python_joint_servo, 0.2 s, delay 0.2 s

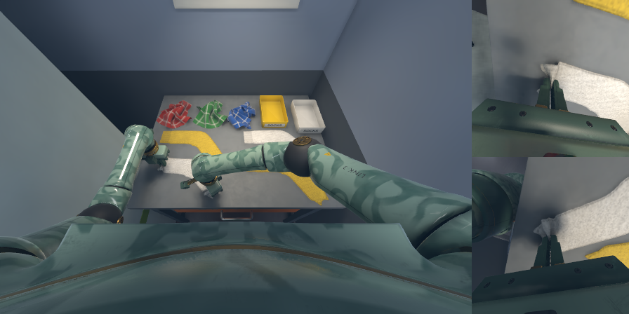R joints 58 -10 -109 66 84 -80 -14, 317 98 822, 0 0 -100, 82 57 0, 4. L joints 19 18 -6 75 54 -110 37, 438 341 822, 0 1 -100, 0 -100 -1, 5. Torso joints 453. Base. Head 0 60. Camera 99 0 1474, 50 0 -87, 0 -100 0
right.servo_j([1.019, -0.176, -1.908, 1.155, 1.474, -1.389, -0.249])
right.gripper.move(0.004)
left.servo_j([0.340, 0.316, -0.111, 1.303, 0.949, -1.921, 0.639])
left.gripper.move(0.005)
torso.move(0.453)
base.move(0.000, 0.000, 0.000)
head.move(-0.001, 1.049)

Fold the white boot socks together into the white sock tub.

right.servo_j([1.112, -0.134, -1.871, 1.306, 1.556, -1.488, -0.156])
right.gripper.move(0.007)
left.servo_j([0.341, 0.294, -0.059, 1.451, 1.051, -2.159, 0.772])
left.gripper.move(0.007)
